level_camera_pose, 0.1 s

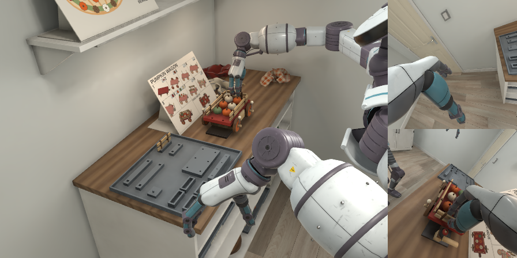R 175 773 1571, -2 100 -6, -48 -6 -87, 6, tips 21 45 153, 33 71 155, 9 71 154. L 28 629 575, -1 100 0, 100 1 8, 119, tips 21 14 152, 30 -130 154, 6 -130 154. Base. Camera 897, -3 53 85, 100 6 0
R544693643498600494452494413006t500500500i500500500m500500500 L507657394499600500600501508119t500500500i500500500m500500500 B500500500

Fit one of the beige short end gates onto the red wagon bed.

R544692643498600494452494413018t501494501i500506500m500505500
